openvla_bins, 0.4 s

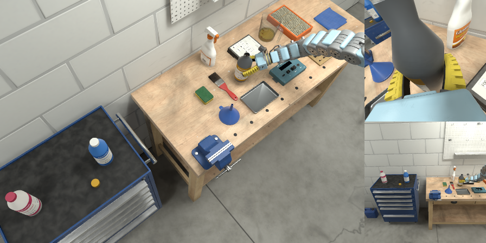R 330 -298 1681, -91 26 34, -9 -89 45, 73. Base. Camera 1396, -1 -45 -89

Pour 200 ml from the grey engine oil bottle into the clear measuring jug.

127 136 143 128 128 128 177 128 128 128
